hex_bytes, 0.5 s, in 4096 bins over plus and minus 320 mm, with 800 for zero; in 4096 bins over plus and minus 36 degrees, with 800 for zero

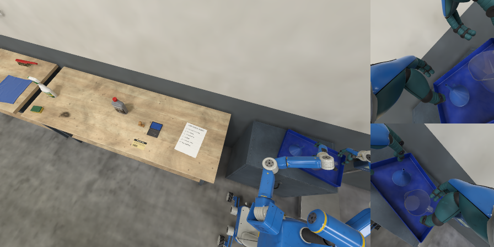R 1123 1193 300, -10 94 -31, 30 33 90, 57, tips 15 11 124, 21 83 126, 4 83 126. L 972 1217 367, 12 97 21, -46 24 -85, 65, tips 15 -7 124, 21 -86 126, 4 -86 125. Base. Camera 1477, 0 90 44, 100 0 0

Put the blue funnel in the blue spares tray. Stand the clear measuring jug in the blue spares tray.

80180280080080080065A8008008008008008008008008008037FF805800800800533800800800800800800800800800800800800
